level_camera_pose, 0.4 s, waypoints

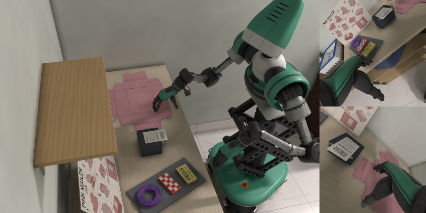R 37 1170 1269, 0 100 2, -98 0 -19, 96, tips 15 -12 123, 21 106 124, 4 106 125, -13 107 122, -28 104 102. L 318 1204 949, 7 100 0, 98 -7 16, 96, tips 15 12 123, 21 -106 124, 4 -106 125, -13 -107 122, -28 -104 102. Base. Camera 1285, 0 67 74, 100 0 0
R509792567500600502402500481096t500500500i500500500m500500500r500500500l500500500 L579801487507600500598493516096t500500500i500500500m500500500r500500500l500500500 B500500500

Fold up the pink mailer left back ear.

R493794602501600508401502487096 L546795507505600494600495505096
